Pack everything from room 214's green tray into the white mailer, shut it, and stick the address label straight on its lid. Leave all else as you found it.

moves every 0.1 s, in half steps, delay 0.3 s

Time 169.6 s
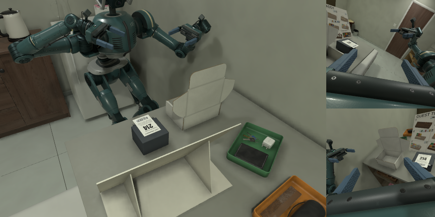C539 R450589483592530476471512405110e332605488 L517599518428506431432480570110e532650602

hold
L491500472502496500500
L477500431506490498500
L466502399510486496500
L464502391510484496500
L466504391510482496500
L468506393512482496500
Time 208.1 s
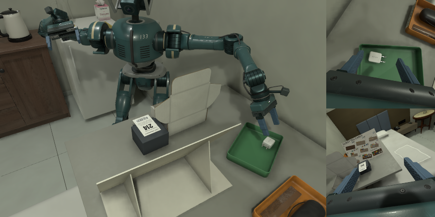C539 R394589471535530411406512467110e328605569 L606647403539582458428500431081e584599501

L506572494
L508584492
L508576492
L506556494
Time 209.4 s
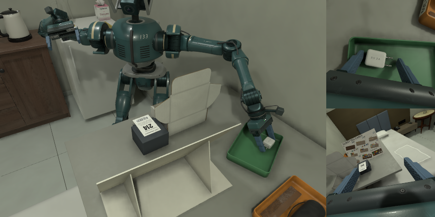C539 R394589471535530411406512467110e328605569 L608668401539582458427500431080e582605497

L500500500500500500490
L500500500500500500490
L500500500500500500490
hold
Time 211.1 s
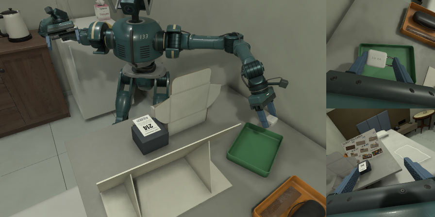C539 R394589471535530411406512467110e328605569 L602637404539582458427500432061e584598502

L457402518
L455402520500502500500
L451404520500502500500e482456497
L449408522500504500500
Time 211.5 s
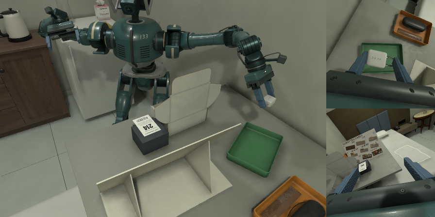C539 R394589471535530411406512467110e328605569 L594615407538582457425500434061e583591503

L445410524500504500500
L441412526
L437418528500504500500
L431422531
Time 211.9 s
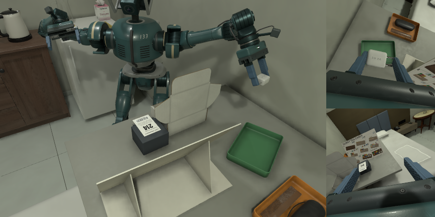C539 R394589471535530411406512467110e328605569 L584595412537582456424500435061e580583503

L427428533500504500500
L421436535502504500500e468456501
L415450537502506500500
L409464541500506500500
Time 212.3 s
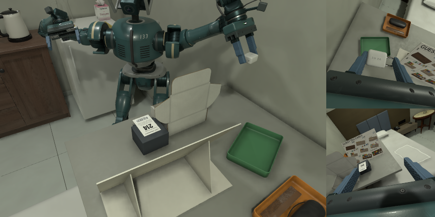C539 R394589471535530411406512467110e328605569 L570578418536582455422500437061e575575502

L406488543500506500500
L407512541500506500500
L413538537500506500500
L425562533500506500500e506508500
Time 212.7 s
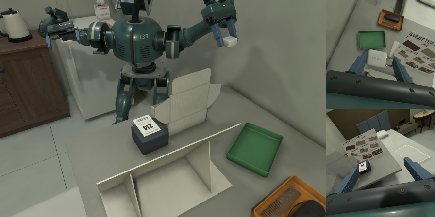C539 R394589471535530411406512467110e328605569 L551569426534582454420500440061e569567502

L439582526502506502500e514516499
L453592522502506502500
L465602515
L474604511500504500500
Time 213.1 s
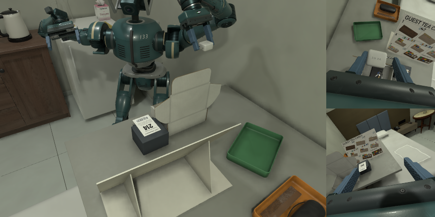C539 R394589471535530411406512467110e328605569 L534578433533581452417500444061e569567502

L482608509500504500500
L486608507e520534495
L492610502500504502500e516534495
L498610500
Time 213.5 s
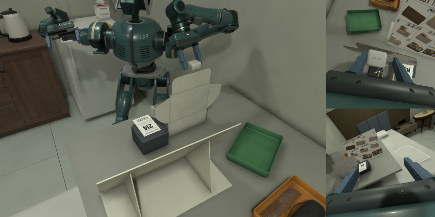C539 R394589471535530411406512467110e328605569 L527599436531582451416500446061e572573500

L504608498502504500500
L506606496
L508608496500502500500e512538492
L508602498e510532494
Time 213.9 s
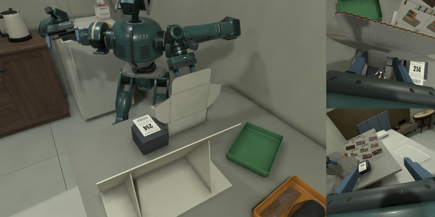C539 R394589471535530411406512467110e328605569 L526622437530582451415500448061e576581499

L504562500500502500500
L500522500500502500500
hold
hold
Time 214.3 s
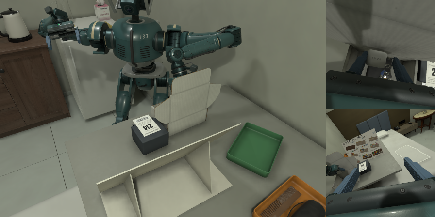C539 R394589471535530411406512467110e328605569 L527644436529582451414500449061e578589497

L500528498
L500558498
L500576498
L498570498
L498556498
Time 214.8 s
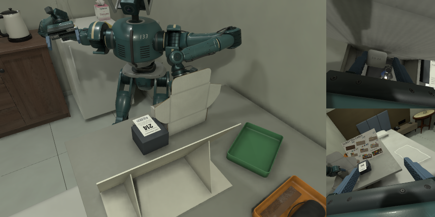C539 R394589471535530411406512467110e328605569 L527647436529582450413500450061e579590496

L500538500
L500520500
L500508500500500500515
hold
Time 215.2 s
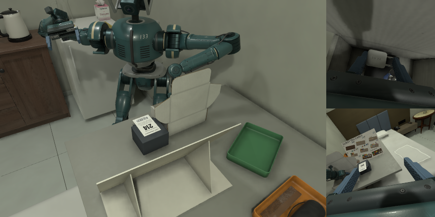C539 R394589471535530411406512467110e328605569 L527661436529582450413500450061e577595493

hold
hold
hold
hold
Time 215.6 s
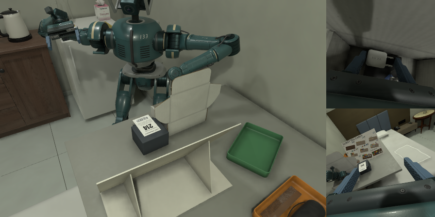C539 R394589471535530411406512467110e328605569 L527664436529582450413500450074e577596492

R505500462504492506484 L500464500
R509502422508484510467 L500428500
R512504395513478514500 L492408498500502500500
R514504395513478516465 L484408503502506500500
R516502393513476516500 L470408505502512500500e488460504
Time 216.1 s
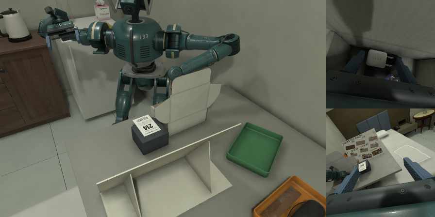C539 R395589468536531412407511465104e327606564 L527662436529582450413500450076e577596493

R514504391513476516467 L456412504504520500500e484456501
R514502391513476516500 L446414504506526498500
R514502391511478516500 L440416506506530498500
R511502424508484512500 L446418506506530498500
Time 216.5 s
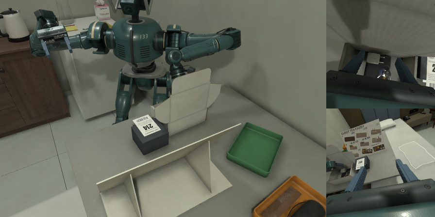C539 R398590446546543423413506451068e331616527 L524642436526582450411500454076e577589495

R503500466 L456418502506528500494
L472418497504528500500
L488418492504528500486e497476514
L509420486506528498500
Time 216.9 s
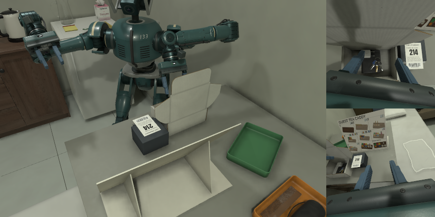C539 R401591426553555435422502438044e343614506 L512624437517584449404503473076e573581494

L525418481506528498491
L537420477506528500500
L545420474504528500491
R500500500 L551418472504528498500
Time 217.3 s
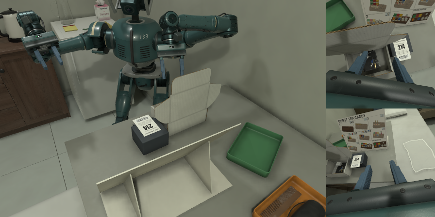C539 R401591425553555435422502438044e343613506 L509607436507586450400505493062e571576496

L549420472504528498500
L535444481504522498500
L516476491
hold
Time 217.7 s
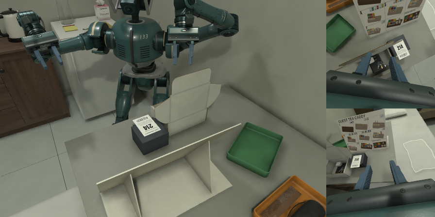C539 R401591425553555435422501438044e343613506 L518590431498588452401505514044e573576498

hold
hold
B500498503
B501494509
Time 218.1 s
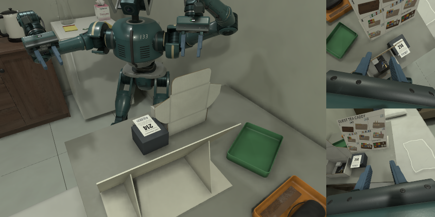C539 R401591425553555435422501438044e343613506 L523582428494589454403505523044e571574498

B501489516
B502484524
B503480532
B504475539
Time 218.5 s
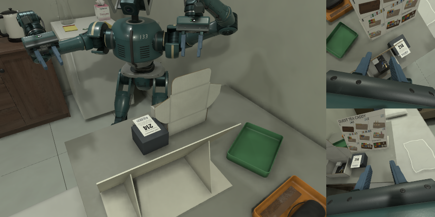C539 R401591424553555435422501437044e342613505 L523582429494589454403505522044e571574499

L500500500 B505471545
B506468550
B506466554
B506464557
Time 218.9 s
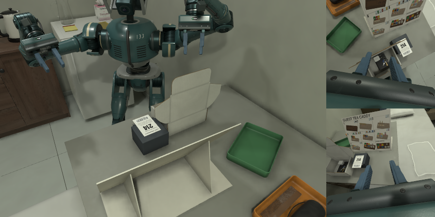C539 R405591420558555439427501432044e340613494 L526582433498589454401505515044e568574508

B506463559
B507462559
B507462559
B507463558
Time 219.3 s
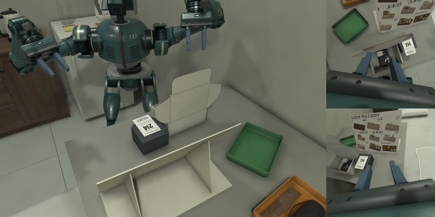C539 R412591412566555449438501421044e337613475 L530582443505589454400505500044e560574525

B506465555
B505468551
B505470547
B504474541
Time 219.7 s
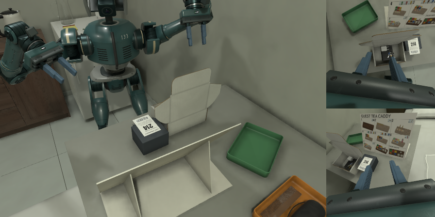C539 R423591403575555463455502411044e337613453 L533582457514589456402505481044e549574540

B504478534
B503483528
B502487520
B501493512
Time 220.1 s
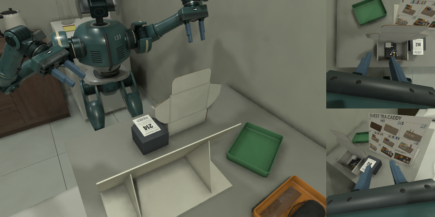C539 R432591398579555473467502406044e340613436 L534582466520589458406505467044e537574552

hold
hold
hold
hold
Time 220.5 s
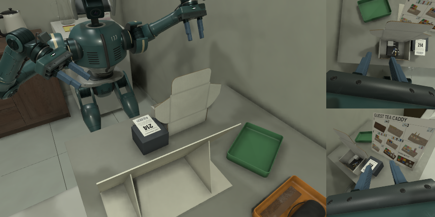C539 R437591397581555479473502404044e343613428 L533582471522589459408506461044e532574556

hold
hold
R532524505500494506500 L522528487502514502500
R564546510500486510500 L541554472504528502500
R587560513501482514500 L555570466506532504500
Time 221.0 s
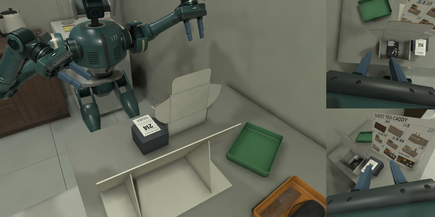C539 R437591397581555479473501404044e343613428 L534582471522589460408505461044e532574556

R582558511501484514500 L551568466506534502500
R577556513501484514500 L549564468506534502500
R579556513501484514500 L551566468506534504500
R581558513501484514500 L551566468506534504500
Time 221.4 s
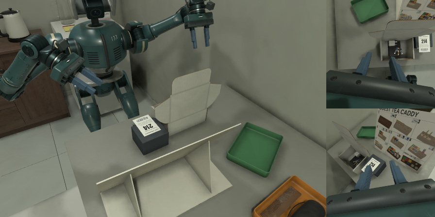C539 R448598399579560485481500402044e351614426 L541591467515590459403505476044e535579555

R581558513500484512500 L551568468504534502500
R576556511500484512500 L551566468504534502500
R578556511501484514500 L551566468506534502500
R578556511501484514500 L551566468506534502500
